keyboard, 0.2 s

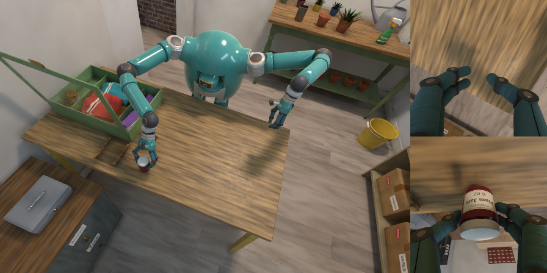R -214 948 491, -17 87 -46, 93 -1 -36, 48, tips 0 -33 145, 12 33 146, -12 32 146. L 414 797 670, -21 96 -17, -2 17 98, 25, tips 0 22 146, 12 -20 147, -12 -21 146. Base. Camera 1021, 8 81 58, 100 -9 0

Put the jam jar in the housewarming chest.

R> d3 r14 w10 x15
